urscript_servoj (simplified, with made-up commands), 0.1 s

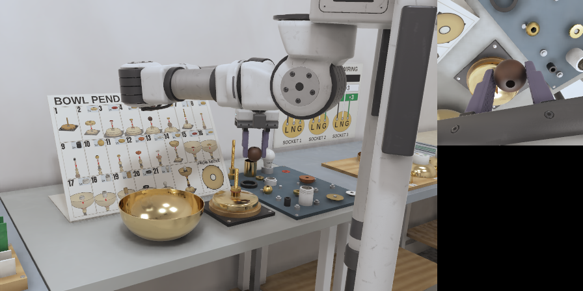R joints 10 85 88 117 94 94 -60, 403 -407 128, 0 -1 -100, -92 -40 0, 40. Torso joints 651. Base. Camera 179 738 425, 27 -93 -23, -96 -28 4
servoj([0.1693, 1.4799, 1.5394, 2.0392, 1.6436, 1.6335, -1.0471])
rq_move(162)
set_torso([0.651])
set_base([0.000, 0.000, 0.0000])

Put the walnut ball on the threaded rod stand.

servoj([0.0318, 1.4932, 1.5166, 2.1662, 1.5984, 1.6569, -1.0953])
rq_move(185)
